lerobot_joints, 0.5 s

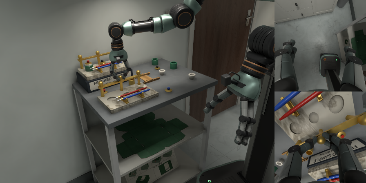R joints 36 12 52 10 -88 2, 592 -354 101, -1 0 -100, 99 -17 -1, 12, tips 0 -15 145, 12 13 146, -12 15 147. L joints -13 1 126 1 -88 91, 432 241 171, 42 0 -91, 0 -100 0, 126, tips 0 75 145, 12 -74 147, -12 -74 147. Torso joints 912. Base. Camera 782 636 534, -24 -85 -46, -95 30 -6
{"right_j1.pos": 36.1, "right_j2.pos": 12.4, "right_j3.pos": 51.6, "right_j4.pos": 10.1, "right_j5.pos": -88.5, "right_j6.pos": 2.0, "right_grip.pos": 9, "right_thumb_x.pos": 0.0, "right_thumb_y.pos": -14.8, "right_thumb_z.pos": 144.9, "right_index_x.pos": 11.5, "right_index_y.pos": 12.9, "right_index_z.pos": 146.2, "right_middle_x.pos": -11.5, "right_middle_y.pos": 15.2, "right_middle_z.pos": 146.6, "left_j1.pos": -13.0, "left_j2.pos": 1.4, "left_j3.pos": 125.5, "left_j4.pos": 1.3, "left_j5.pos": -87.5, "left_j6.pos": 90.9, "left_grip.pos": 100, "left_thumb_x.pos": 0.0, "left_thumb_y.pos": 75.1, "left_thumb_z.pos": 145.4, "left_index_x.pos": 11.5, "left_index_y.pos": -74.1, "left_index_z.pos": 146.5, "left_middle_x.pos": -11.5, "left_middle_y.pos": -74.1, "left_middle_z.pos": 146.5, "t1.pos": 911.8, "forward.pos": 0.0, "left.pos": 0.0, "turn_left.pos": 0.0}

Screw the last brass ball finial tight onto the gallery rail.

{"right_j1.pos": 36.4, "right_j2.pos": 12.5, "right_j3.pos": 51.4, "right_j4.pos": 10.2, "right_j5.pos": -88.8, "right_j6.pos": 63.9, "right_grip.pos": 0, "right_thumb_x.pos": 0.0, "right_thumb_y.pos": 12.8, "right_thumb_z.pos": 130.0, "right_index_x.pos": 11.5, "right_index_y.pos": -7.9, "right_index_z.pos": 136.2, "right_middle_x.pos": -11.5, "right_middle_y.pos": -8.8, "right_middle_z.pos": 135.6, "left_j1.pos": -13.3, "left_j2.pos": 1.4, "left_j3.pos": 125.8, "left_j4.pos": 1.3, "left_j5.pos": -87.4, "left_j6.pos": 90.9, "left_grip.pos": 100, "left_thumb_x.pos": 0.0, "left_thumb_y.pos": 75.2, "left_thumb_z.pos": 145.4, "left_index_x.pos": 11.5, "left_index_y.pos": -74.1, "left_index_z.pos": 146.5, "left_middle_x.pos": -11.5, "left_middle_y.pos": -74.1, "left_middle_z.pos": 146.5, "t1.pos": 912.0, "forward.pos": -0.1, "left.pos": 0.0, "turn_left.pos": 0.0}
